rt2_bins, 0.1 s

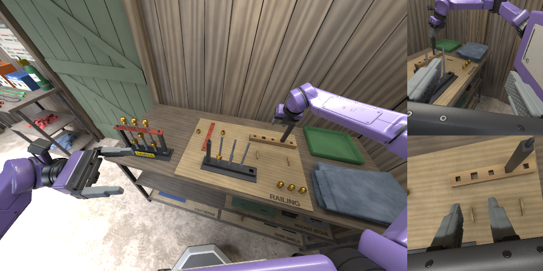R 601 -415 253, 41 -15 -90, -35 -94 0, 38. L 326 183 375, 1 -100 -7, -100 -1 -8, 94. Base. Head -5 46. Camera 131 -7 683, 69 -6 -72, -9 -100 0

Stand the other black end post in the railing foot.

0 134 110 127 128 128 128 151 128 128 128 128 128 128 0 128 128 128 128 128
